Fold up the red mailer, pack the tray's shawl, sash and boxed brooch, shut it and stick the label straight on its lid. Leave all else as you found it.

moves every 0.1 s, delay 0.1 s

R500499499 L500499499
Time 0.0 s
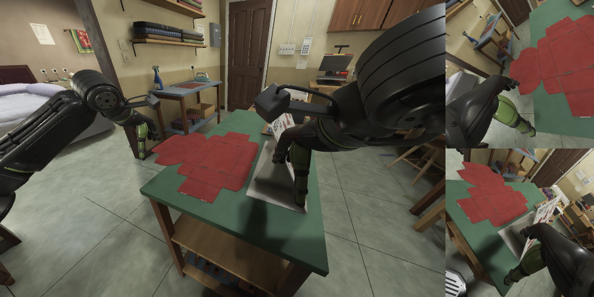C532 R531553306500600500500500600096t515488623i521606624m504606625r487607622l472604602e606520276 L438566356500600500499500400096t515512623i521394624m504394625r487393622l472396602e388556289 E500532

R500498499 L500497499
R500494499e500495500 L500494499e500495500
R501489499e500489500 L501489499e500490500
R501484499e501484500 L501484499e500485500
R500480499e500481500 L500480499e500480500
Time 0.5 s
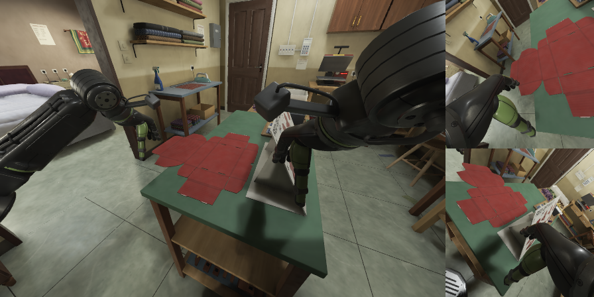C532 R531553306500600500500500600096t515488623i521606624m504606625r487607622l472604602e606520276 L439567356500600499499499400096t515512623i521394624m504394625r487393622l472396602e388556289 E500532

R500476499e499479500 L500476499e500478500
R500474498e499478499 L500473499e501477501
R500476498e500479499 L501475499e501479501
R501479499e500480500 L501478498e500480500
R501480499e500480501 L501479499e500480500
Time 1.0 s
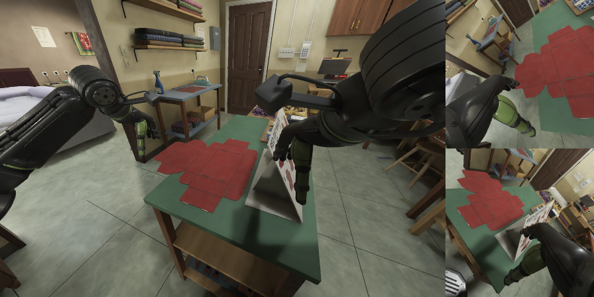C532 R531551306500600500500500600096t515488623i521606624m504606625r487607622l472604602e606519275 L439565356500600499499499400096t515512623i521394624m504394625r487393622l472396602e389555289 E500532

R501477499e500478500 L500476499e500478500
R500478499e500479500 L500478499e500479500
R500478499e500479500 L500478498e500479500
R500480499e500480500 L500479499e500480500
R500478499e500480500 L500478499e500480500
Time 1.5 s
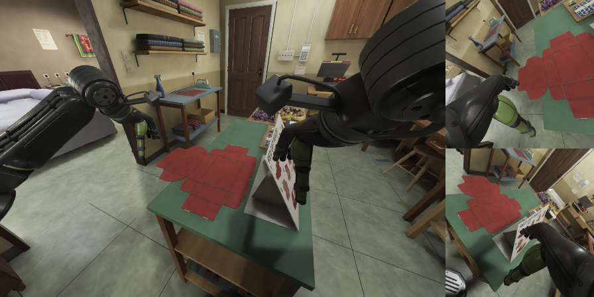C532 R531551306500600500500500600096t515488623i521606624m504606625r487607622l472604602e606519275 L438565356500600499499499400096t515512623i521394624m504394625r487393622l472396602e389555289 E500532

R501479498e500481500 L501479499e500480500
R501480498e500481500 L501480499e500481500
R500481499e500481501 L501481499e500482500
R500480499e500480501 L500480499e500481500
R500478499e500479500 L500477499e500478500
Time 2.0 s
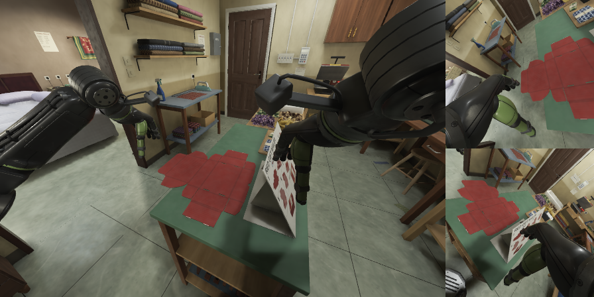C532 R531551306500600500500500600096t515488623i521606624m504606625r487607622l472604602e606519275 L438565356500600499499499400096t515512623i521394624m504394625r487393622l472396602e389555289 E500532

R501479499e500480500 L500478498e500480500
R501479498e500480500 L500478498e500480500
R500479498e500480500 L501479499e500480500
R500479499e500480500 L501479499e500480500
R500480499e500481501 L500480499e500481500
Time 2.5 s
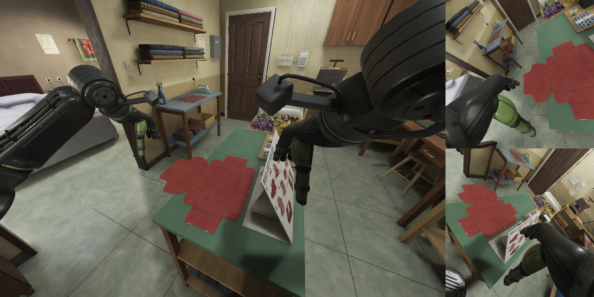C532 R531551305500600500500500600096t515488623i521606624m504606625r487607622l472604602e606519275 L439565356500600499499499400096t515512623i521394624m504394625r487393622l472396602e388555289 E500532

R501480499e500481501 L500480499e500481500
R501483499e501481501 L500482499e499482500
R500487499e501484501 L501487498e499485499
R500493498e500491501 L501492499e499491499
L500497499
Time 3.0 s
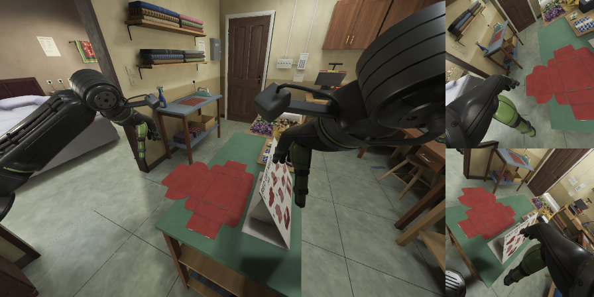C532 R531553305500600500500500600096t515488623i521606624m504606625r487607622l472604602e606520275 L439567356500600500499500400096t515512623i521394624m504394625r487393622l472396602e388556288 E500532

hold
hold
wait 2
E496501
E479504
E451509
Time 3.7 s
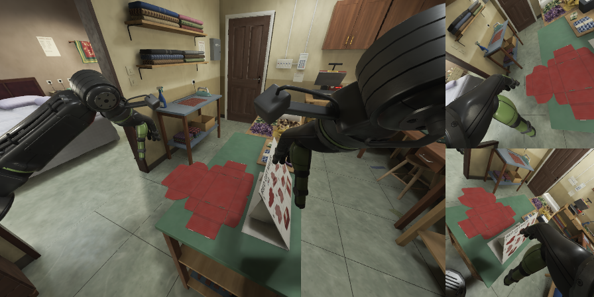C532 R530553306500600500499500600096t515488623i521606624m504606625r487607622l472604602e606520276 L437567355500600499500499400096t515512623i521394624m504394625r487393622l472396602e387556287 E500532

E418514
R501498499 E388520
E365524
E350527
E345527
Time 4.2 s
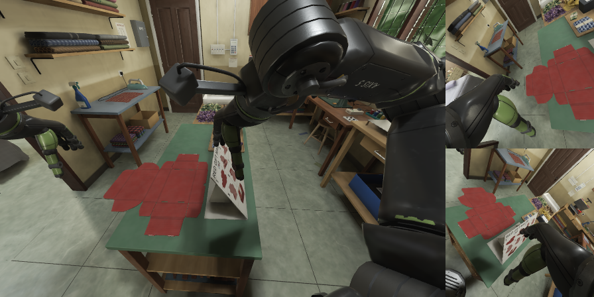C538 R487550312500600500450500587096t515488623i521606624m504606625r487607622l472604602e568518323 L382564310500600499549499413096t515512623i521394624m504394625r487393622l472396602e372554226 E470537

E350526
E367523
E392519
E424514
hold
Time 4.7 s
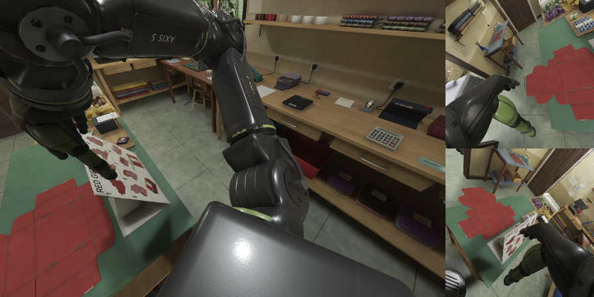C545 R434548284500600500405500531096t515488623i521606624m504606625r487607622l472604602e487515347 L357562213500600500595499468096t515512623i521394624m504394625r487393622l472396602e406551143 E428545

hold
hold
hold
hold
hold
hold
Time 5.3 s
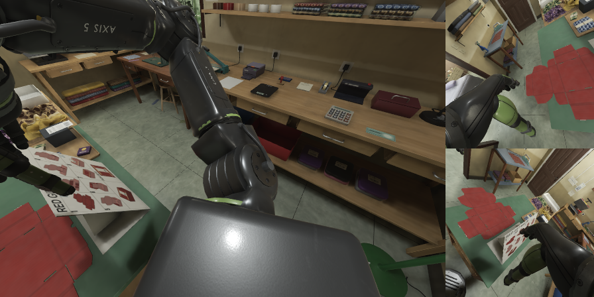C546 R429547278500600500402500522096t515488623i521606624m504606625r487607622l472604602e475515345 L359561199500600500597499477096t515512623i521394624m504394625r487393622l472396602e415551135 E423546

E504500
E521500
E549502
E582503
E612504
E635505
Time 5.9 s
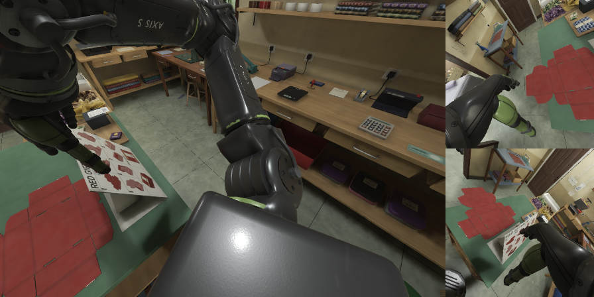C547 R446547296500600500413500549096t515488623i521606624m504606625r487607622l472604602e509515347 L357561240500600500587499450096t515512623i521394624m504394625r487393622l472396602e391550163 E439546

E650506
E655506
E649506
E633505
E607504
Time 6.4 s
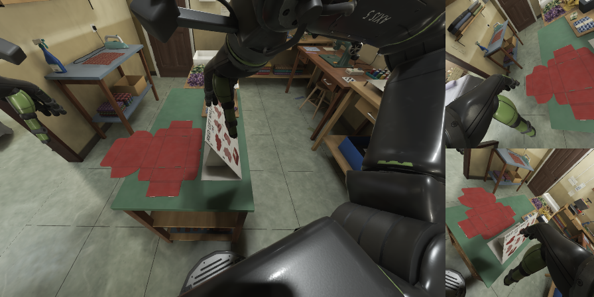C548 R509546314500600500474500596096t515488623i521606624m504606625r487607622l472604602e590514304 L407560338500600499525499403096t515512623i521394624m504394625r487393622l472396602e376550260 E485548

E575503
hold
hold
hold
hold
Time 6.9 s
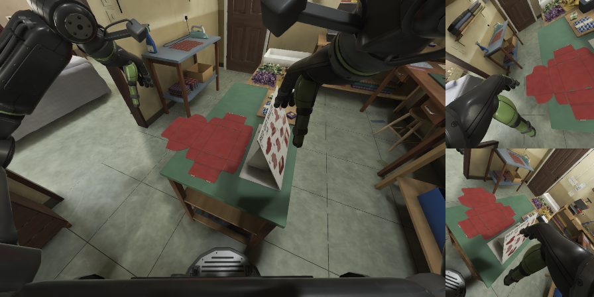C549 R530546308500600500499500600096t515488623i521606624m504606625r487607622l472604602e606514278 L438560358500600499499499400096t515512623i521394624m504394625r487393622l472396602e388549290 E500549

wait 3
B499499501
B496494505
B491487513
B485479521
B479471528
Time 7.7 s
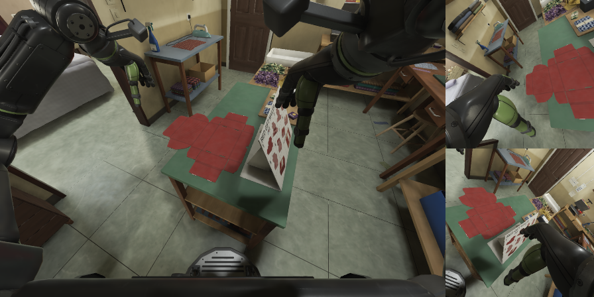C549 R531546308500600500500500600096t515488623i521606624m504606625r487607622l472604602e609514277 L438561358500600499499499400096t515512623i521394624m504394625r487393622l472396602e390549287 E500549

B474463534
R503499497 B470457540
B468452545
B466449548
B463446552
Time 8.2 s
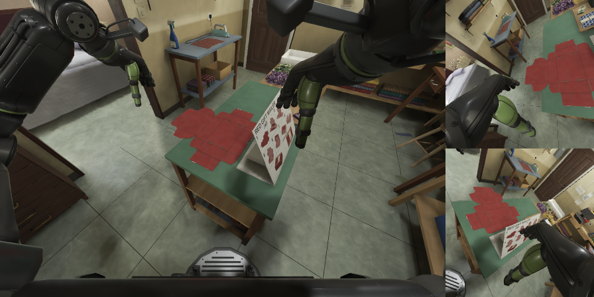C549 R531546308500600500500500600096t515488623i521606624m504606625r487607622l472604602e609514278 L439560358500600500499500400096t515512623i521394624m504394625r487393622l472396602e390549287 E500549

B462443554
B462442555
B462443554
B463445551
B464446550
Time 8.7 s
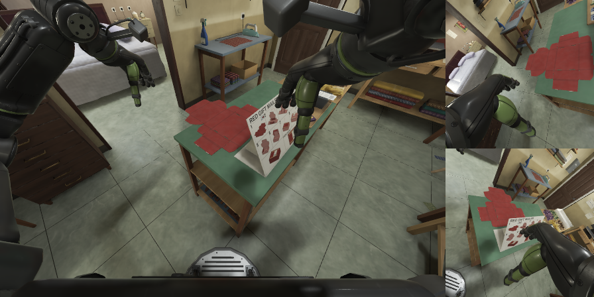C549 R531546308500600500500500600096t515488623i521606624m504606625r487607622l472604602e608514279 L438560359500600500499500400096t515512623i521394624m504394625r487393622l472396602e389549287 E500549

B466451547
B470457542
B474462536
B478468531
B483476523
